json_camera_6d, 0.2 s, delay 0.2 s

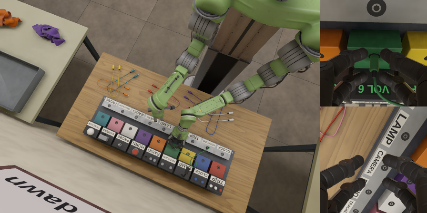R -13 43 1096, 0 25 97, 11 96 -24, 24, tips 18 -20 146, 18 20 147, -18 20 147, -18 -20 147. L 92 228 1136, -22 70 67, 92 39 -10, 15, tips 18 16 147, 18 -15 147, -18 -16 147, -18 16 147. Base. Camera 1237, 0 -25 -97
{"right": {"position": [-0.013, 0.043, 1.096], "rotation": [0.994, -0.110, 0.025, 0.112, 0.963, -0.245], "gripper": 0.024, "thumb": [0.018, -0.020, 0.146], "index": [0.018, 0.020, 0.147], "middle": [-0.018, 0.020, 0.147], "ring": [-0.018, -0.020, 0.147]}, "left": {"position": [0.092, 0.228, 1.136], "rotation": [0.330, -0.596, 0.732, 0.917, 0.387, -0.098], "gripper": 0.015, "thumb": [0.018, 0.016, 0.147], "index": [0.018, -0.015, 0.147], "middle": [-0.018, -0.016, 0.147], "ring": [-0.018, 0.016, 0.147]}, "base": [0.000, 0.000, 0.000]}

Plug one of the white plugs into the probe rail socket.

{"right": {"position": [0.032, 0.041, 1.103], "rotation": [0.987, -0.142, -0.071, 0.120, 0.962, -0.245], "gripper": 0.024, "thumb": [0.018, -0.020, 0.146], "index": [0.018, 0.020, 0.147], "middle": [-0.018, 0.020, 0.147], "ring": [-0.018, -0.020, 0.147]}, "left": {"position": [0.127, 0.180, 1.091], "rotation": [0.337, -0.612, 0.716, 0.916, 0.387, -0.101], "gripper": 0.024, "thumb": [0.018, 0.020, 0.147], "index": [0.018, -0.020, 0.147], "middle": [-0.018, -0.019, 0.147], "ring": [-0.018, 0.019, 0.147]}, "base": [0.000, 0.000, 0.000]}
